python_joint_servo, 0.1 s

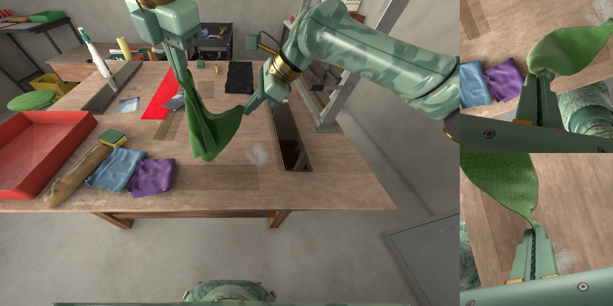R joints 103 33 -77 96 123 -85 1, 552 -47 243, 14 50 -85, 99 -9 10, 2. L joints 127 26 -86 91 145 -123 74, 527 104 351, 22 0 -98, -56 -82 -13, 2. Torso joints 248. Base. Head 0 50. Camera 182 0 497, 64 0 -77, 0 -100 0
right.servo_j([1.791, 0.580, -1.352, 1.672, 2.154, -1.492, 0.018])
right.gripper.move(0.002)
left.servo_j([2.221, 0.454, -1.503, 1.592, 2.528, -2.154, 1.300])
left.gripper.move(0.002)
torso.move(0.248)
base.move(0.000, 0.000, 0.000)
head.move(0.002, 0.873)

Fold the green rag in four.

right.servo_j([1.865, 0.564, -1.390, 1.690, 2.192, -1.575, 0.084])
right.gripper.move(0.000)
left.servo_j([2.189, 0.480, -1.468, 1.637, 2.523, -2.183, 1.177])
left.gripper.move(0.000)
